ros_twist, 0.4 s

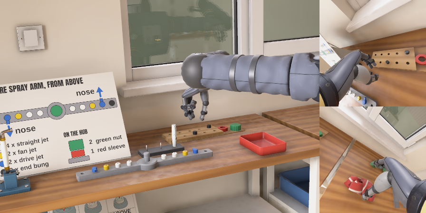R 559 -155 1052, 0 0 -100, 100 0 0, 96, tips 15 -12 123, 21 106 124, 4 106 125, -13 107 122, -28 104 102. L 648 393 899, 0 0 -100, -70 -72 0, 25, tips 15 -27 125, 24 -67 126, 6 -67 126, -9 -40 66, -21 -39 59. Base. Camera -806 761 1314, 96 -16 -24, -18 -98 -6

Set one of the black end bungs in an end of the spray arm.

right_twist: {linear: {x: 0.000, y: 0.000, z: 0.000}, angular: {x: 0.00, y: 0.00, z: 0.00}}
right_gripper: {position: 0.096}
right_thumb: {thumb_x: 0.000, thumb_y: 0.000, thumb_z: 0.000}
right_index: {index_x: 0.000, index_y: 0.000, index_z: 0.000}
right_middle: {middle_x: 0.000, middle_y: 0.000, middle_z: 0.000}
right_ring: {ring_x: 0.000, ring_y: 0.000, ring_z: 0.000}
right_little: {little_x: 0.000, little_y: 0.000, little_z: 0.000}
left_twist: {linear: {x: 0.117, y: -0.011, z: -0.040}, angular: {x: -0.01, y: 0.00, z: -0.42}}
left_gripper: {position: 0.022}
left_thumb: {thumb_x: 0.000, thumb_y: 0.002, thumb_z: 0.001}
left_index: {index_x: 0.000, index_y: 0.000, index_z: 0.000}
left_middle: {middle_x: 0.000, middle_y: 0.000, middle_z: 0.000}
left_ring: {ring_x: 0.000, ring_y: 0.000, ring_z: 0.000}
left_little: {little_x: 0.000, little_y: 0.000, little_z: 0.000}
cmd_vel: {linear: {x: 0.000, y: 0.000}, angular: {z: 0.000}}
